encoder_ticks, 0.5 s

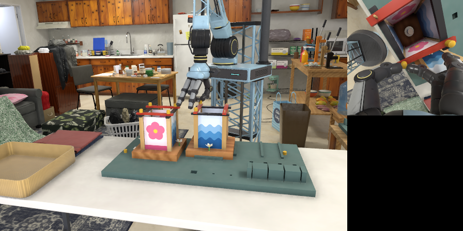R joints -6 29 18 119 -17 33 39, 591 207 236, 3 0 -100, 100 -4 3, 8, tips 0 -19 158, 30 100 173, 0 13 160, -30 110 169. Torso joints 608. Base. Camera 1642 988 542, -71 -64 -27, -66 75 -3
1978,2373,2258,3398,1856,2428,2489,8,0,-19,158,30,100,173,0,13,160,-30,110,169,608,0,0,2048

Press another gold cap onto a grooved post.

1976,2377,2256,3398,1854,2424,2490,0,0,-6,152,30,103,172,0,-7,147,-30,112,167,607,0,0,2048
